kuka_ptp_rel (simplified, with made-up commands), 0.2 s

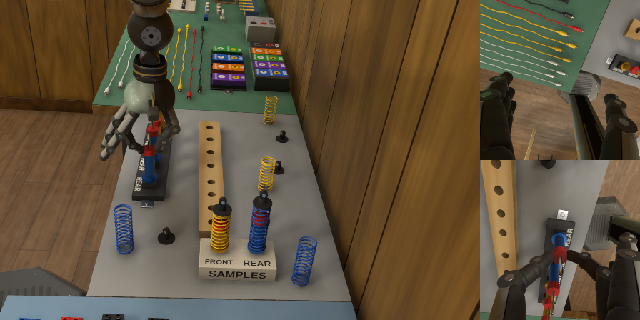R joints 111 39 -122 128 -66 4 -6, 403 -182 929, -3 0 -100, -100 -2 3, 15, tips 0 -17 144, 23 88 141, 0 16 145, -23 81 144. L joints 140 49 -130 122 -74 26 -114, 445 275 1079, 0 0 -100, 0 -100 0, 126, tips 0 76 145, 23 -74 147, 0 -74 147, -23 -74 147. Torso joints 749. Base. Camera 312 -1001 1451, 27 79 -55, 96 -27 8

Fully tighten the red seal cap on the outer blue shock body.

R: PTP_REL {A1 -0.24, A2 0.37, A3 0.24, A4 -0.09, A5 -0.17, A6 0.20, A7 2.26}
R: GRIP(0.1)
